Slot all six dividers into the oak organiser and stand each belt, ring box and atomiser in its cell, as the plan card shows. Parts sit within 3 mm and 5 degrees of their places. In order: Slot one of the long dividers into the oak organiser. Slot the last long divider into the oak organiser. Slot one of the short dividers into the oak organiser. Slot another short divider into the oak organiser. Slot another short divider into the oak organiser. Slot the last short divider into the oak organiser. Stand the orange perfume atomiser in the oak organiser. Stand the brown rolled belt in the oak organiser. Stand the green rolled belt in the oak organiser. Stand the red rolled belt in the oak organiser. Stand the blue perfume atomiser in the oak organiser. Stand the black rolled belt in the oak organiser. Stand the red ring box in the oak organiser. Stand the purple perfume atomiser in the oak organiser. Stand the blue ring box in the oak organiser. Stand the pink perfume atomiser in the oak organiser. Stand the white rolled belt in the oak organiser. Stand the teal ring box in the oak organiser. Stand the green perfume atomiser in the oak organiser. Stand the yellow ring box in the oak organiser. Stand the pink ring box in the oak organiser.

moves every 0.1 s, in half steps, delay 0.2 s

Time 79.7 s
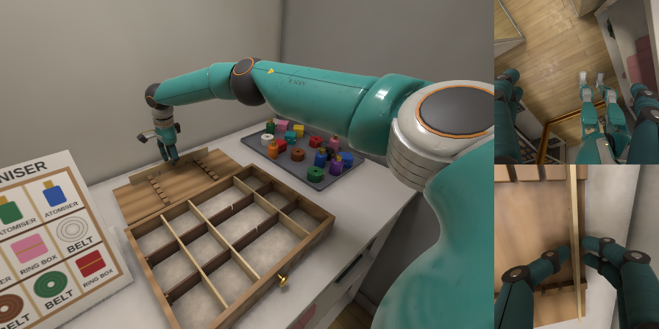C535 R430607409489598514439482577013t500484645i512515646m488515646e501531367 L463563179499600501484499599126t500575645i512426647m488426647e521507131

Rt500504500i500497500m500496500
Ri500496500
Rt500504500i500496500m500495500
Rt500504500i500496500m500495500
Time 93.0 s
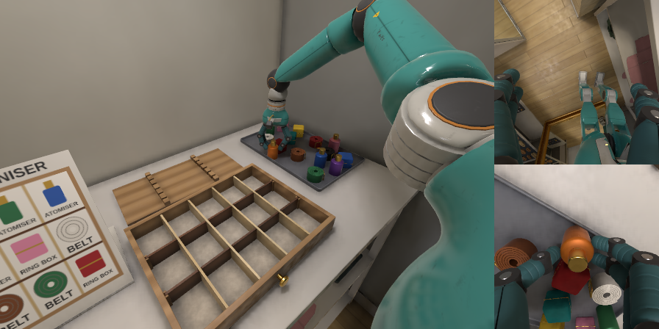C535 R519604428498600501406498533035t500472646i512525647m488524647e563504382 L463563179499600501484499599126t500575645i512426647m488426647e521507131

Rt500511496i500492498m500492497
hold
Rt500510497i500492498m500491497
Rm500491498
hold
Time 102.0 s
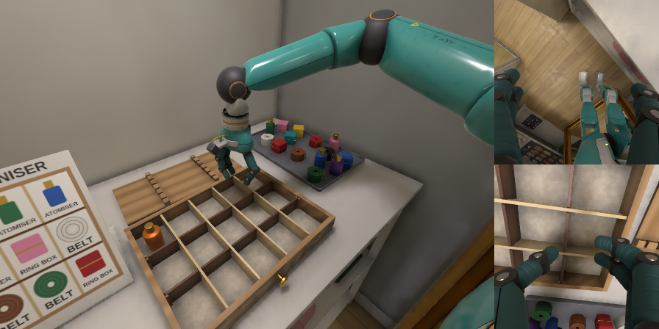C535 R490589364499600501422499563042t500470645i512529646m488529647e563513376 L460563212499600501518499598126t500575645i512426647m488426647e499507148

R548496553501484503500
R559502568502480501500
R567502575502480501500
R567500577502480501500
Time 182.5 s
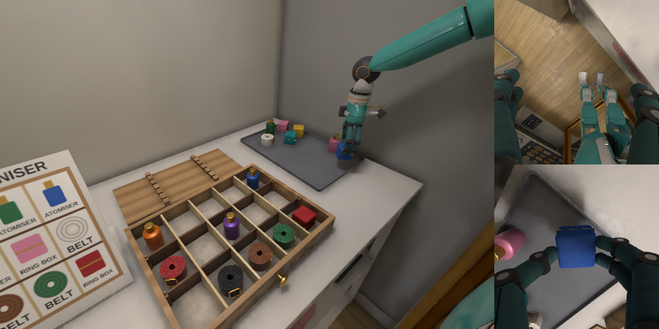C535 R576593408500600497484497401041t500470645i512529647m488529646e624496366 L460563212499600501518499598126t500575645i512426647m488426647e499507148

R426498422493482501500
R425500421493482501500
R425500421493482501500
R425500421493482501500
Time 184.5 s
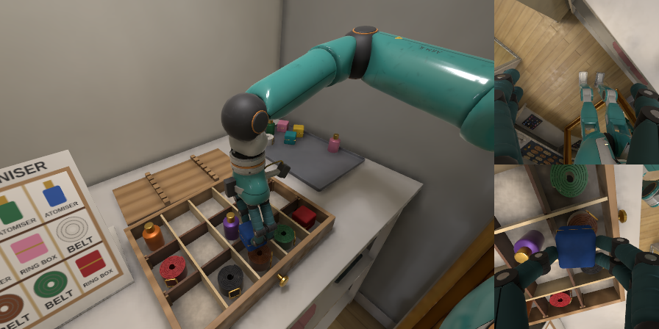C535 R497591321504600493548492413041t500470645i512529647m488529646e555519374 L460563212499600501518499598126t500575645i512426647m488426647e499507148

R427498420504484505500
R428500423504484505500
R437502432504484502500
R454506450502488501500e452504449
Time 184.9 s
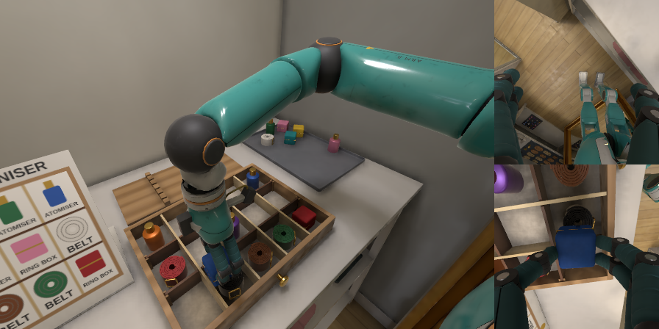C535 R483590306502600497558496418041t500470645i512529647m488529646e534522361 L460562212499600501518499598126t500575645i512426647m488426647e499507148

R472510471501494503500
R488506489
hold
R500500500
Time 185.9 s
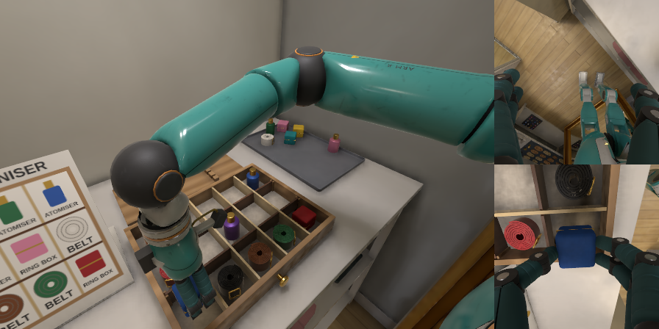C535 R472592294501600498564498424041t500470645i512529647m488529646e523524350 L460563212499600501518499598126t500575645i512426647m488426647e498507147

hold
R501520498
R501540498501500498500
R500552500
R498550499
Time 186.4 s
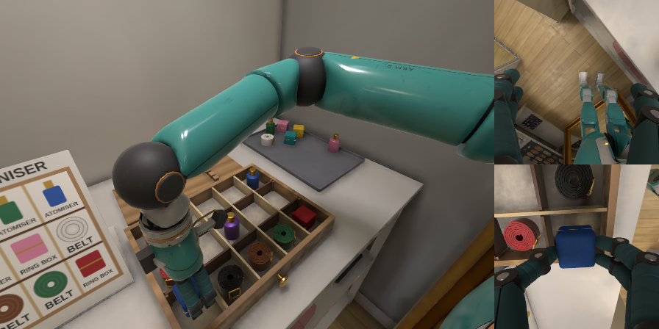C535 R472593294501600498564498424041t500470645i512529647m488529646e523525350 L460563212499600501518499598126t500575645i512426647m488426647e499507147

R500540500
R500526500t500508499i500493499m500493499
R502512501t500503500i500498500m500498500
Rt500499500i500501500m500501500
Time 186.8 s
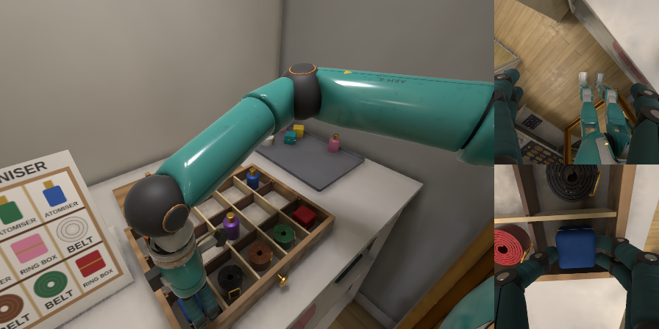C535 R473604294502600499564498424041t500470645i512529647m488529646e522531349 L460563212499600501518499598126t500575645i512426647m488426647e498507147

R500502500t500498500i500502500m500502500
Rt500498500i500503500m500503500
hold
hold
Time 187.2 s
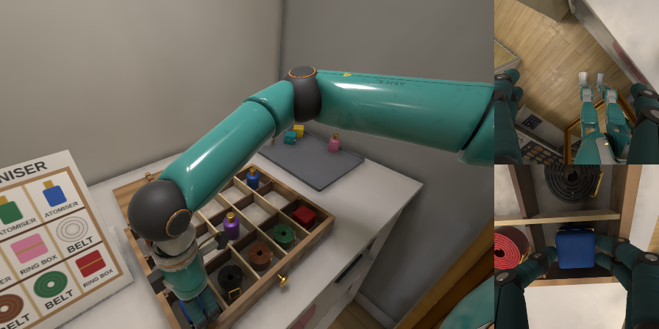C535 R473606294502600499564498423045t500468646i512530647m488530647e522532349 L460563212499600501518499598126t500575645i512426647m488426647e499507147

hold
Ri500502500m500502500
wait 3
R502478501i500502500m500502500
R504456505500502500500t500501500i500501500m500501500
R515444519500510500500
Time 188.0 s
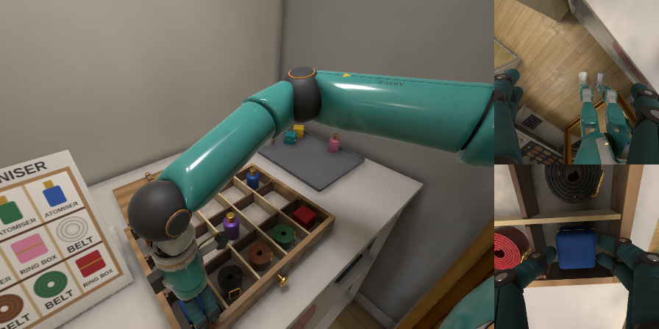C535 R473606294502600499564498423047t500467646i512532647m488532647e522532349 L460563212499600501518499598126t500575645i512426647m488426647e498507147

R529448538500518500500t500500499i500499500m500499500e533462536
R544466558500526500500t500499500e549466552
R554488572500534500500t500499500
R560502578501536498500
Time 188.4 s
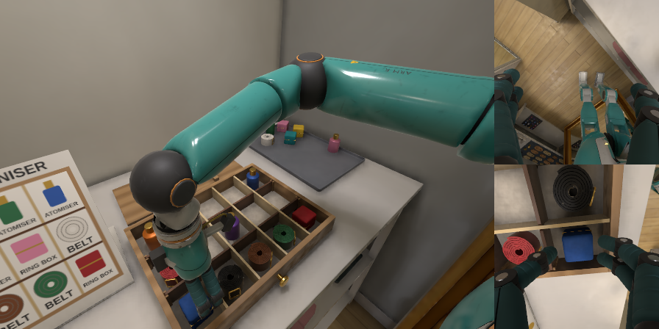C535 R476595298501600499559498419048t500468645i512533647m488533647e526525354 L460563212499600501517499598126t500575645i512426647m488426647e499507147

R558498579500536500500
R558498577498538499500
R562500579498538499500
R560502578501536498500
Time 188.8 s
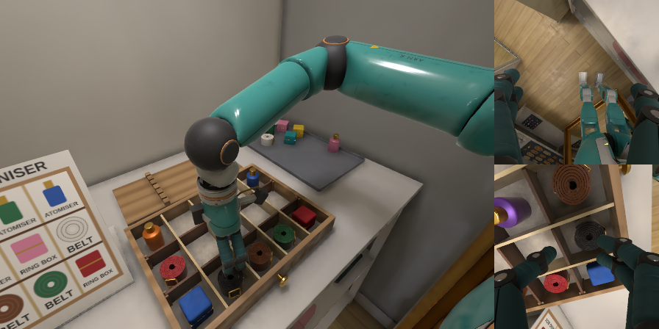C535 R487594315500600499537499407048t500467645i512532647m488532647e541522367 L460563212499600501518499598126t500575645i512426647m488426647e499507147

R560502578501536498500
R558500577500536500500
R558500577500538500500
R560500578501538498500
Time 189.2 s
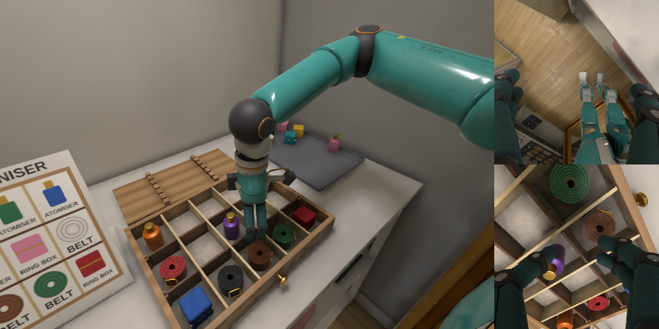C535 R500594332500600499509499400048t500467645i512532647m488532647e560518376 L460563212499600501518499598126t500575645i512426647m488426647e499507147

R560500578500536500500
R560500578500536500500
R560500578500536500500
R559500580501538498500
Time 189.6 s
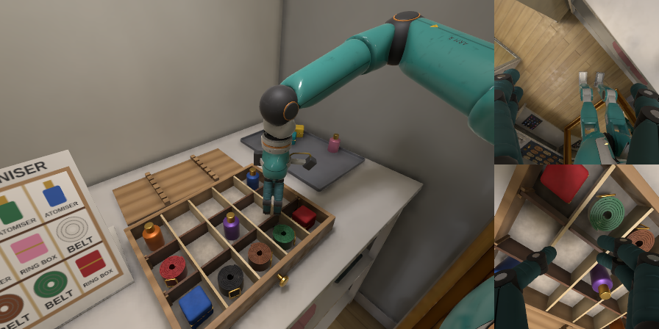C535 R513594349499600499482498402048t500467645i512532647m488532647e579513380 L460563212499600501518499598126t500575645i512426647m488426647e499507147

R558500577501538498500
R560500578500536500500
R558500577500536500500
R561500581500538500500
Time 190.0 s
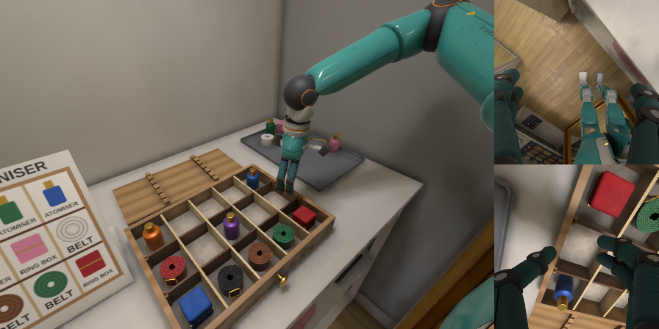C535 R526594366499600499455499411048t500467645i512532647m488532647e595507379 L460563212499600501518499598126t500575645i512426647m488426647e499507147

R560500578500536500500e547486484
R560500578500536500500
R558500577500536500500
R560502578501536498500
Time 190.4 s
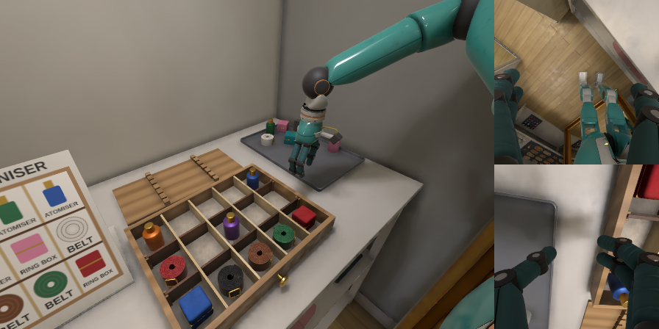C535 R539594383499600499433498426048t500467645i512532647m488532647e607502375 L460563212499600501518499598126t500575645i512426647m488426647e499507147

R560500578500538500500
R560500578500538500500
R560498578500536500500
R560500578501536498500
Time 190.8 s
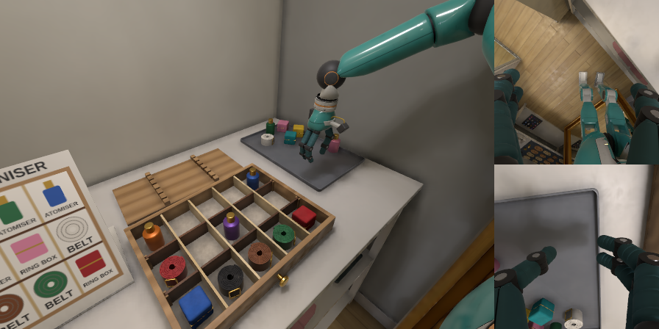C535 R551594400499600498415498447048t500467645i512532647m488532647e613500372 L460563212499600501518499598126t500575645i512426647m488426647e499507148

R559500580501538498500
R558500577502538501500
R560500578502536501500
R559500575501534498500
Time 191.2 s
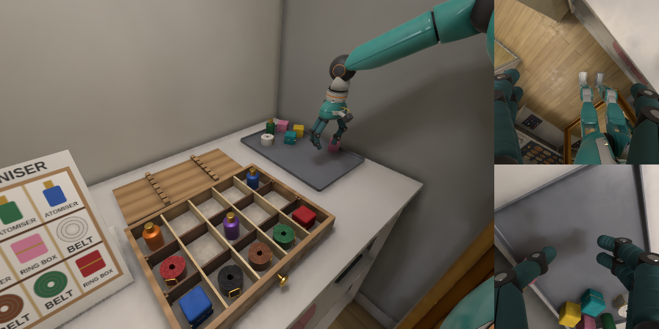C535 R563594415499600499405498469048t500467645i512532647m488532647e613500372 L460563212499600501518499598126t500575645i512426647m488426647e499507148

R553500570501534498500
R542500557500528500500
R530500541502518501500
R515500519503508499500
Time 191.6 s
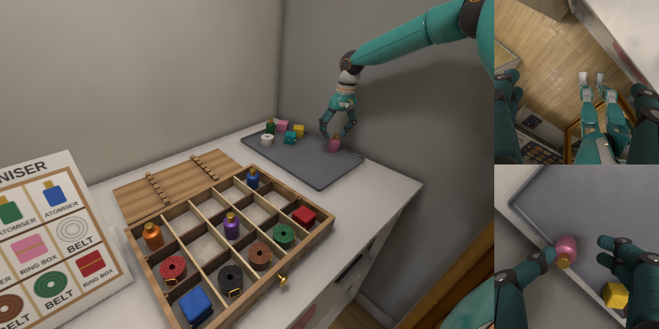C535 R576594433498600499400498499048t500467645i512532647m488532647e610503374 L460563212499600501518499598126t500575645i512426647m488426647e499507148

hold
hold
R500500500500500500500
hold
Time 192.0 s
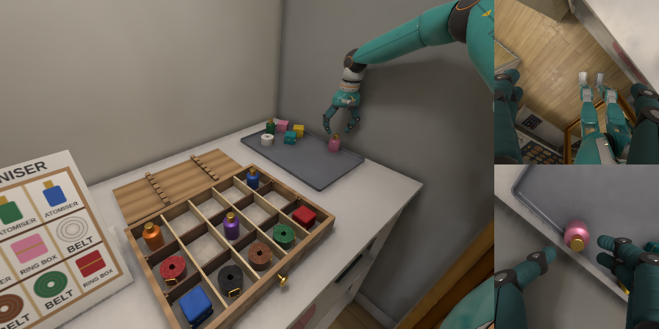C535 R580594438498600500400498507048t500467645i512532647m488532647e608504375 L460563212499600501518499598126t500575645i512426647m488426647e499507148

hold
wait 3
R500498500
hold
hold
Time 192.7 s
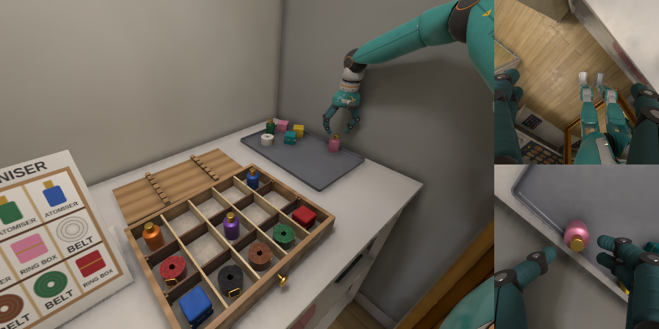C535 R580594438498600500400498507048t500467645i512532647m488532647e608504375 L460563212499600501518499598126t500575645i512426647m488426647e499507148

hold
R498514499
R498528499498500499500
R500538500
R500540500
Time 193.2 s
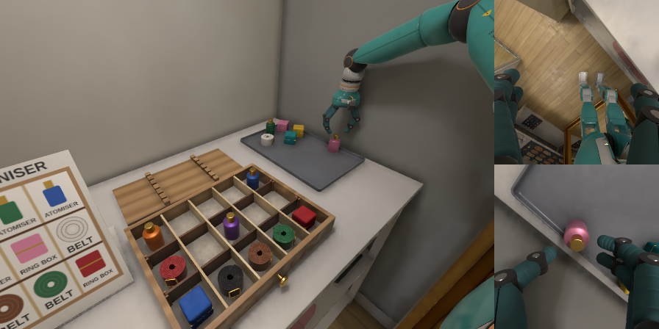C535 R580595438498600500400498507048t500467645i512532647m488532647e608504375 L460563212499600501518499598126t500575645i512426647m488426647e499507148

R500536500
R500528500
R500516500
hold
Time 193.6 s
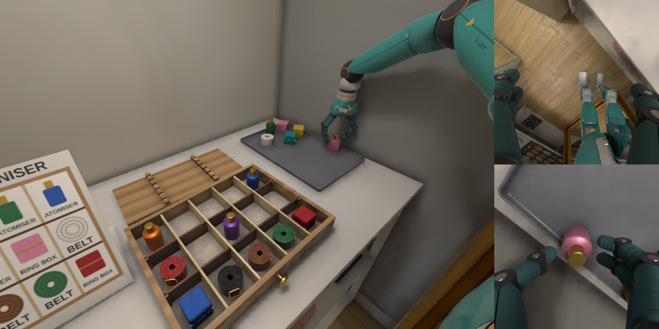C535 R580603438498600499400498507048t500467645i512532647m488532647e604507377 L460563212499600501518499598126t500575645i512426647m488426647e499507148

hold
Rt500504500i500496500m500496500
Rt500505500i500495500m500495500
Rt500505500i500495500m500495500
Rt500505500i500495500m500495500
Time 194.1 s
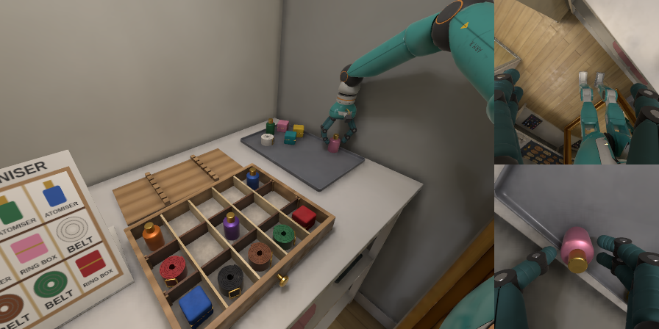C535 R580605438498600499400498507046t500468645i512531647m488531647e603508378 L460563212499600501518499598126t500575645i512426647m488426647e499507148

Rt500505500i500495500m500495500
Rt500505500i500495500m500495500
Rt500499500i500495500m500500499
Rt500504499i500497499m500497499
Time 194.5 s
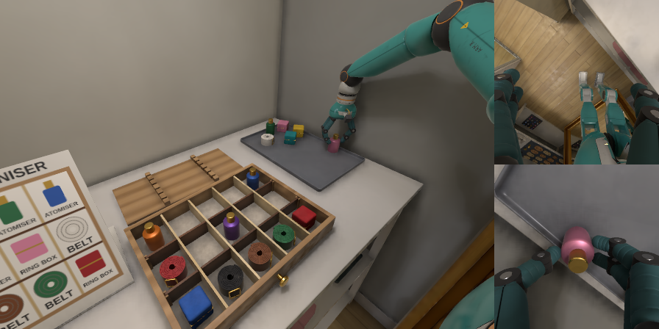C535 R580605438498600499400498507034t500474646i512525647m488525647e603508378 L460563212499600501518499598126t500575645i512426647m488426647e499507148

Rt500509497i500495498m500494498
Rt500511497i500494498m500493499
Rt500508498i500495499m500494499
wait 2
R498478499t500508498
R495452497
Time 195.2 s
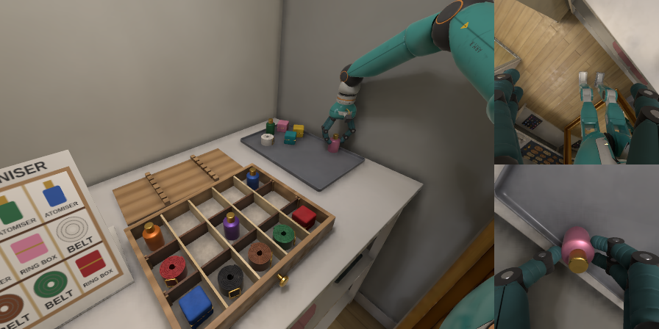C535 R580605438498600499400498507033t500475645i512524647m488525647e603508378 L460563212499600501518499598126t500575645i512426647m488426647e499507148

R485426490i500494498m500493498
R469414481t500509497i500493498m500492498
R446422473t500510497i500492498
R424440468500502500500t500511497m500491498
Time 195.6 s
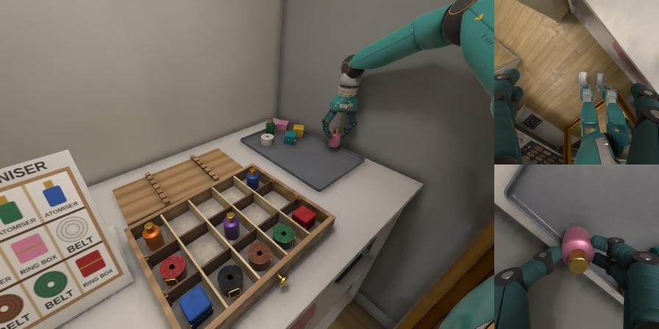C535 R578596437498600499400498507032t500475645i512524647m488525647e607505376 L460563212499600501518499598126t500575645i512426647m488426647e499507148

R409466467
R400482466
R395494466499502502500
R395500466
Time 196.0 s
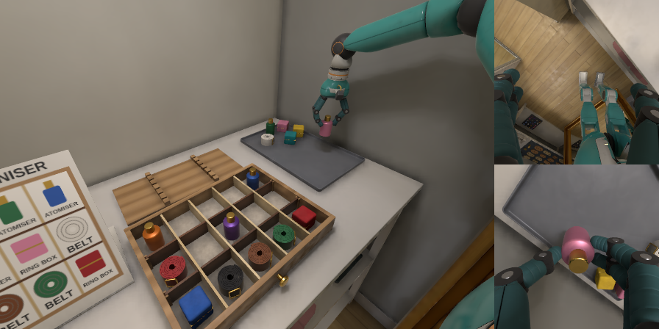C535 R564582431499600500400499508032t500475645i512524647m488525647e609502374 L460563212499600501518499598126t500575645i512426647m488426647e499507148

R397500467
R400500466500502500500
R399500464
R399500459500502500500
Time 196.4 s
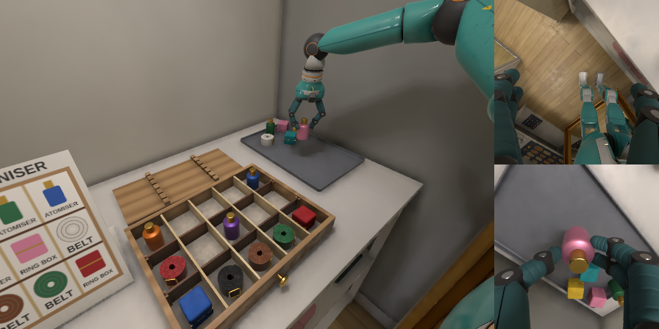C535 R542582423498600500400498509032t500475645i512524647m488525647e600506377 L460563212499600501518499598126t500575645i512426647m488426647e499507148

R401500456e435520506
R404500450500502500500e433514502
R407498445
R411496441501502503500
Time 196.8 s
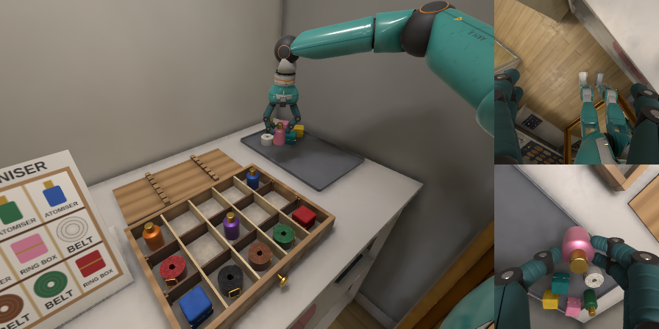C535 R521582415499600499401499511032t500475645i512524647m488525647e587511380 L460563212499600501518499598126t500575645i512426647m488426647e499507148

R416506432500502500500
R418502429500502500500
R423498424
R429498421500502500500
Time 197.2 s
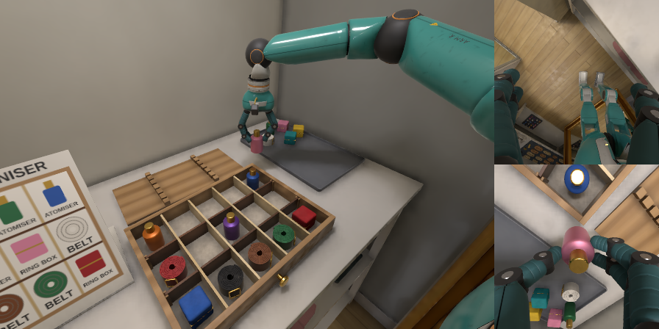C535 R504582404498600500401498512032t500475645i512524647m488525647e574514379 L460563212499600501517499598126t500575645i512426647m488426647e499507148

R431498417e443502483
R435500415e444500481
R437500411499502502500
R440498413
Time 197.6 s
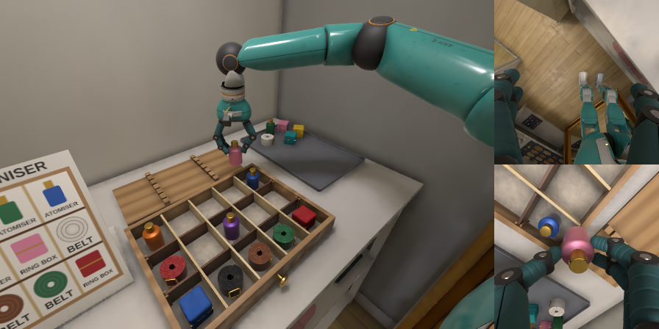C535 R486581385499600500401499514032t500475645i512524647m488525647e561515376 L460563212499600501518499598126t500575645i512426647m488426647e499507148

R438498412500502500500
R440500413
R436500413500502500500
R435502417e434504453
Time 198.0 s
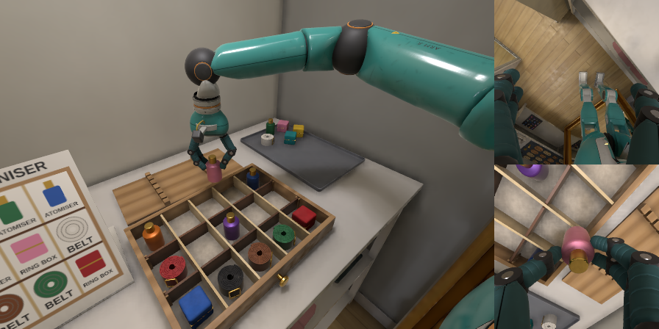C535 R473582366499600500401499515032t500475645i512524647m488525647e549517371 L460562212499600501518499598126t500575645i512426647m488426647e499507147

R444516431e439508453
R454530450e453516461
R472542471
R486542488499502502500
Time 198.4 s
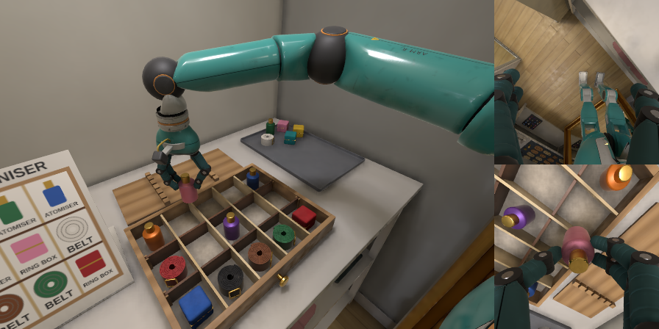C535 R460583348499600500401499516032t500475645i512524647m488525647e535519361 L460563212499600501518499598126t500575645i512426647m488426647e499507148

R496524498
R498508499
hold
hold
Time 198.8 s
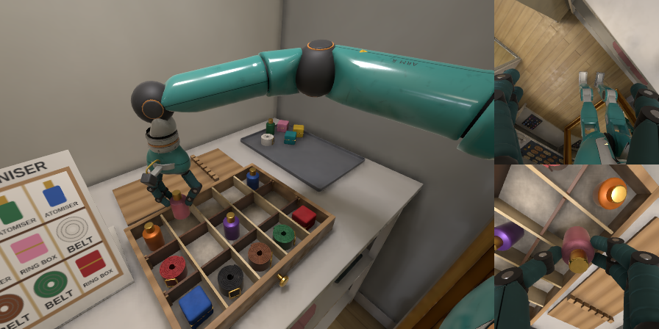C535 R456591344499600500401499517032t500475645i512524647m488525647e530523358 L460563212499600501518499598126t500575645i512426647m488426647e499507148

hold
hold
R502502501
hold
R502502501
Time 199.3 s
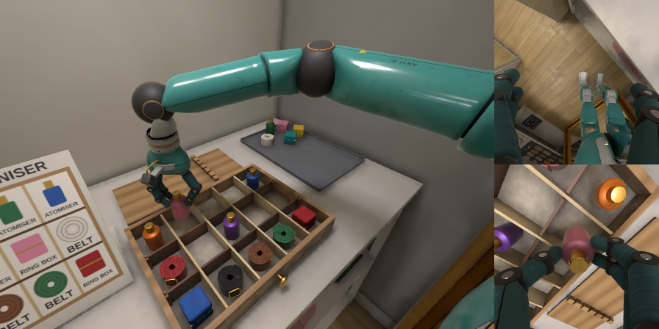C535 R456591344498600499401498517032t500475645i512524647m488525647e530523358 L460563212499600501518499598126t500575645i512426647m488426647e499507148

hold
hold
hold
R500518500501500498500
R498538499
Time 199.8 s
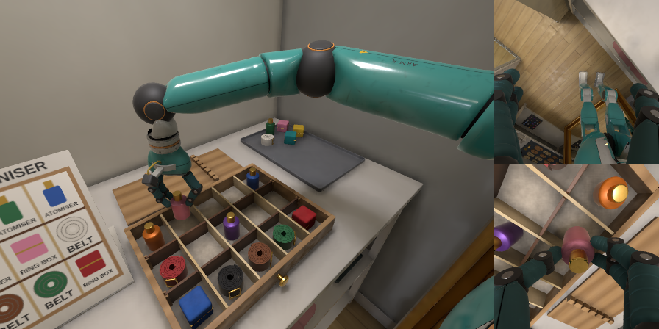C535 R456591344498600499401498517032t500475645i512524647m488525647e531523358 L460563212499600501518499598126t500575645i512426647m488426647e499507148

R498550499
R500548500
R502538501
R500524500t500508498i500494498m500493498
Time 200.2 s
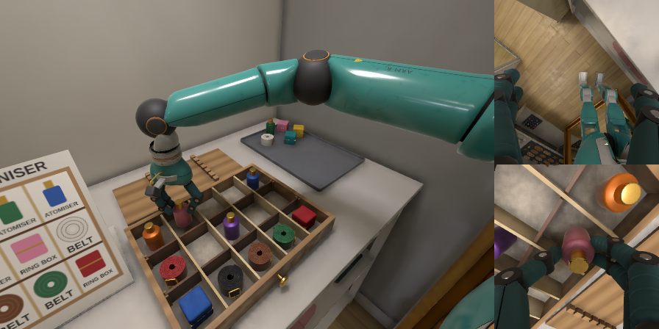C535 R456599344499600500401499517032t500475645i512524647m488525647e529527357 L460563212499600501518499598126t500575645i512426647m488426647e499507148

R500512500t500503499i500498499m500498499
Rt500499500i500501500m500501500
Rt500498500i500502500m500502500
Rt500497500i500503500m500503500
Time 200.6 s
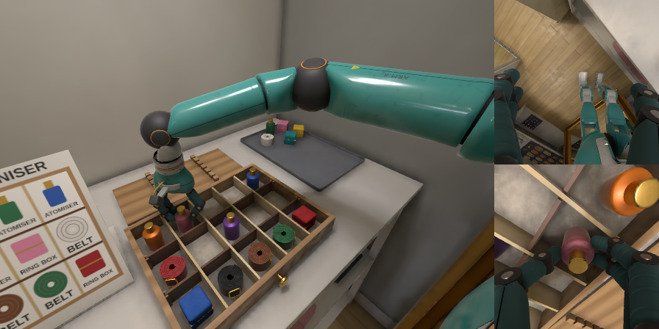C535 R456604344499600500401499517033t500474645i512524646m488525646e529530357 L460562212499600501518499598126t500575645i512426647m488426647e499507148

Rt500497500i500504500m500504500
Ri500503500m500502500
Rm500501500
Rt500499500
hold
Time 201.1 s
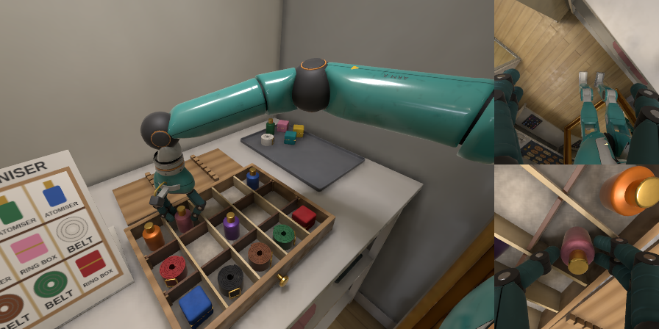C535 R456604344499600500401499517041t500471645i512528647m488529646e529530357 L460563212499600501518499598126t500575645i512426647m488426647e499507148

hold
R500482500
R500466500
R500448500
R500442500e504466502
R500448500e502468501
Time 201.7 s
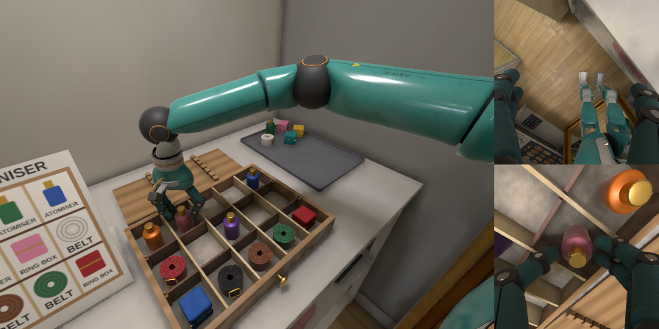C535 R456600344499600500401499517042t500470645i512529647m488529646e530528357 L460563212499600501518499598126t500575645i512426647m488426647e499507148

R500464500
R500482500
R500492500
hold
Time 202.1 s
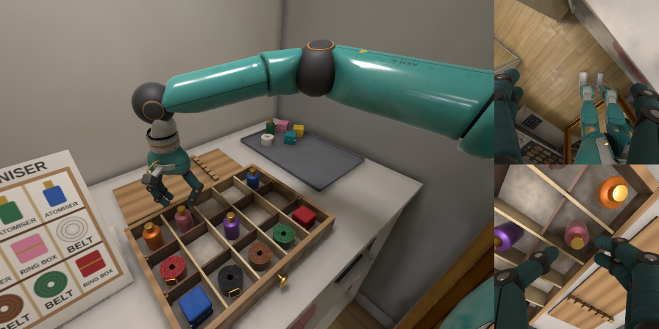C535 R456590344499600500401499517042t500470645i512529647m488529646e530522358 L460563212499600501518499598126t500575645i512426647m488426647e498507147

hold
B501499501
B505495508
B513487520
B519481530
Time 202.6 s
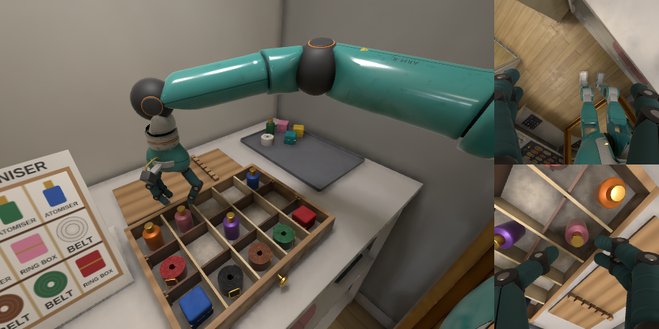C535 R456589344499600500401499517042t500470645i512529647m488529646e530522358 L460563212499600501517499598126t500575645i512426647m488426647e499507148

B520479532
B516484524
B508492512
hold
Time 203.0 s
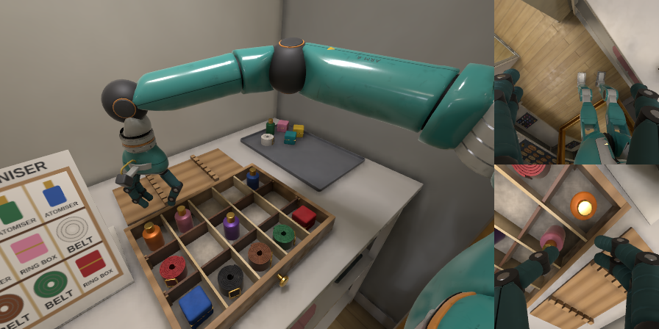C535 R445589342499600500401499511042t500470645i512529647m488529646e516522361 L457563211499600501511499599126t500575645i512426647m488426647e500507149

hold
hold
hold
hold
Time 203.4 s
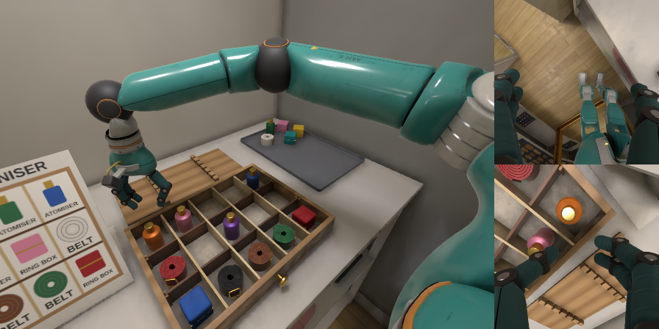C535 R439589341499600500400499507042t500470645i512529647m488529646e512522362 L456562210499600501508499600126t500575645i512426647m488426647e501507150

hold
hold
hold
hold
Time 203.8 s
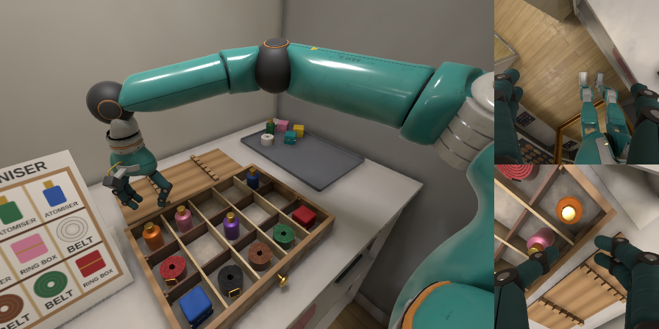C535 R439589341499600500400499507042t500470645i512529647m488529646e512522362 L456563211499600501508499600126t500575645i512426647m488426647e501507150

R515496517499502502500t500496500i500504500m500504500
R534490535501502503500t500491500i500509500m500509500
R558484553501504506500
R574482562501506506500i500506500m500506500
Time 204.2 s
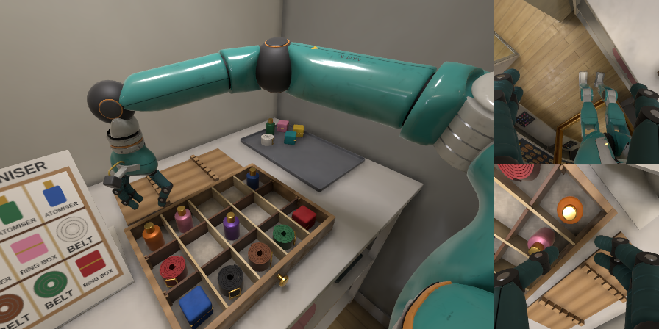C535 R440589342499600500400499508043t500469645i512530647m488529646e513522364 L456563211499600501508499600126t500575645i512426647m488426647e501507150

R582478565500506507500
R583476563500506507500
R584476561500506507500
R586476562500506507500
